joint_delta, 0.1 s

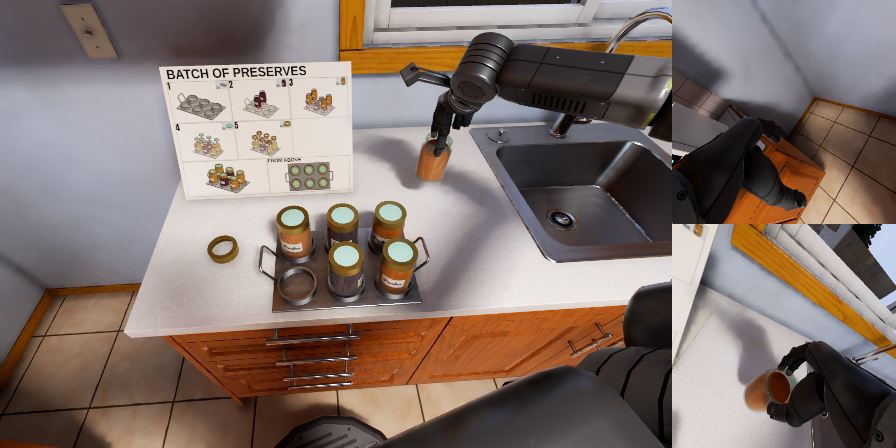R joints 110 66 -115 98 62 -67 72, 522 -428 169, 0 1 -100, 84 -54 0, 49, tips 15 14 125, 24 77 125, 6 78 125, -10 41 57, -22 41 52. L joints 58 81 -53 119 52 -92 81, 410 449 172, 0 0 -100, -67 -74 0, 86, tips 15 4 124, 24 -97 125, 7 -98 125, -10 -40 66, -22 -39 60. Torso joints 387. Base. Head -20 50. Camera 65 -27 565, 61 -22 -76, -34 -94 0

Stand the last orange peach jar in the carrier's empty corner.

R507436516531507440580486t502536491i498481496m500481494r500500500l501500500 L498501499500499503501501t500501500i500500500m500499500r500500500l500500500 T501 B500500500
